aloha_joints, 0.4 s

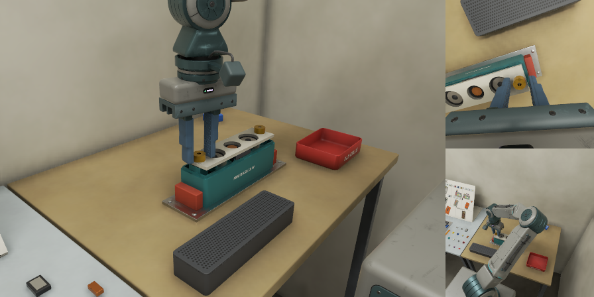R joints 30 53 70 117 -61 59 -100, 472 161 893, 0 0 -100, 12 99 0, 31. Torso joints 510. Camera 70 514 1138, 64 -65 -41, -70 -71 2
[0.525, 0.920, 1.229, 2.050, -1.069, 1.026, -1.753, 0.29, 0.510]

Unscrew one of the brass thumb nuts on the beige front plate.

[0.449, 0.789, 1.081, 2.050, -0.930, 0.896, -0.951, 0.29, 0.511]
